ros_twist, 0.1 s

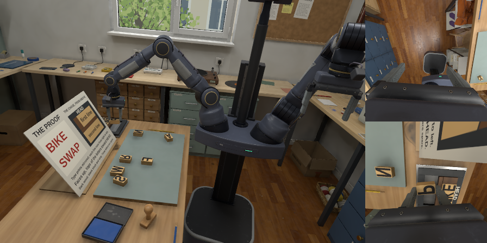R 202 -677 94, -1 0 -100, 37 -93 -1, 49. L 443 219 414, 0 0 -100, 0 -100 0, 110. Base. Camera 1176 -52 667, -87 -21 -45, -28 96 8

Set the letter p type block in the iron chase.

right_twist: {linear: {x: 0.011, y: -0.027, z: -0.074}, angular: {x: 0.03, y: 0.00, z: -0.27}}
right_gripper: {position: 0.046}
left_twist: {linear: {x: 0.002, y: -0.004, z: 0.000}, angular: {x: 0.00, y: 0.00, z: 0.00}}
left_gripper: {position: 0.110}
cmd_vel: {linear: {x: 0.000, y: 0.000}, angular: {z: 0.00}}
